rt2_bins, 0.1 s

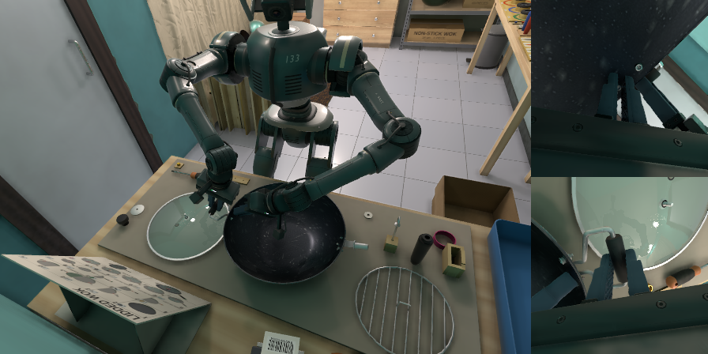R 527 -50 110, -1 -33 -95, 1 -95 33, 17. L 514 22 92, 9 -85 -52, 51 -41 76, 7. Base. Camera 951 367 748, -63 -35 -69, -39 91 -10

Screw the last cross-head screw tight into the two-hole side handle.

0 128 128 128 128 128 128 255 128 128 129 129 104 115 244 128 128 128
